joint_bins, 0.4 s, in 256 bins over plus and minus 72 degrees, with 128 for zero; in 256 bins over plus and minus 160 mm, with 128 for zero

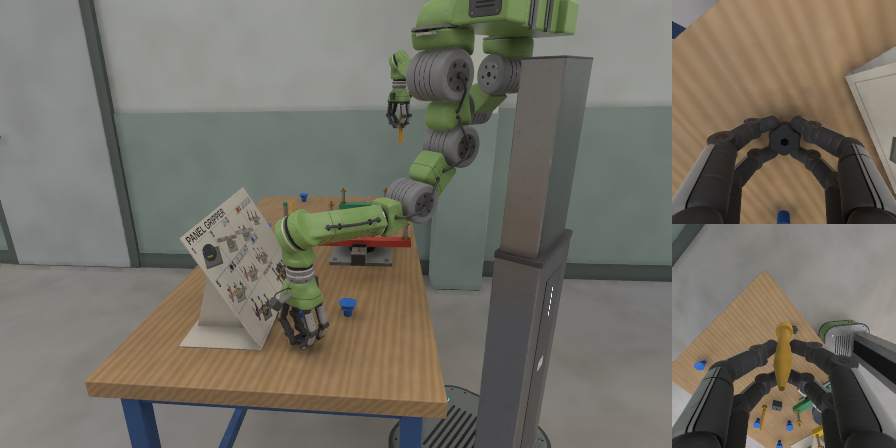R joints 26 50 54 8 121 147 -81, 603 -451 369, 0 0 -100, -100 7 0, 11, tips 19 -13 147, 18 13 147, -18 6 144, -18 -6 144. L joints 74 -18 51 61 142 116 -111, 188 561 23, 0 0 -100, 100 3 0, 13, tips 19 15 145, 18 -14 146, -18 -14 145, -18 15 146. Torso joints 832. Base. Camera -398 1115 572, 62 -71 -33, -76 -65 -2

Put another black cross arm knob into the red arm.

128 128 128 128 128 128 128 0 128 128 128 128 128 128 128 128 128 128 128 128 128 128 129 128 127 129 127 0 128 128 128 128 128 128 128 128 128 128 128 128 128 128 128 128
